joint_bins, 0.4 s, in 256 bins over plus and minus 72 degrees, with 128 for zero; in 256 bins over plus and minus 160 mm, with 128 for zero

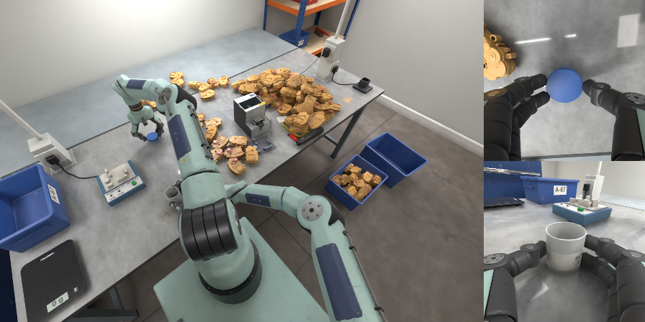R joints -44 110 36 64 38 44 -60, 49 550 28, -74 64 -21, 66 75 0, 49, tips 0 -36 176, 15 36 178, -15 35 178. L joints 63 61 -66 50 -95 -87 94, 117 941 45, 2 0 -100, -100 5 -2, 52, tips 0 39 177, 15 -35 178, -15 -35 178. Torso joints 499. Camera 16 58 827, 37 46 -80, 78 -62 0

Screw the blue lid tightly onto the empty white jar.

128 128 128 128 128 128 128 57 128 128 128 128 128 128 128 128 128 110 116 119 165 125 137 136 62 128 128 128 128 128 128 128 128 128 128
